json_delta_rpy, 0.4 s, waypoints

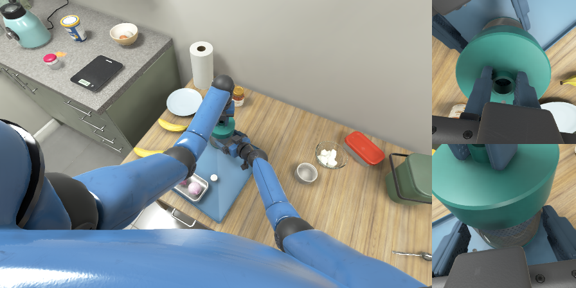R 590 100 86, 57 66 -50, 76 -65 0, 94. L 616 134 164, 3 1 -100, -24 97 0, 30. Base. Camera 87 16 917, 48 13 -87, 26 -97 0

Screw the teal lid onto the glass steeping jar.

{"right": {"position": {"x": -3.9, "y": -2.5, "z": 0.7}, "rotation": {"roll": 0.4, "pitch": -0.6, "yaw": 2.6}}, "left": {"position": {"x": -1.8, "y": -2.6, "z": -9.3}, "rotation": {"roll": -0.4, "pitch": 1.4, "yaw": -2.4}, "grip": 0.55}, "base": {"forward": -0.5, "left": 0.6, "turn_left": 0.0}}
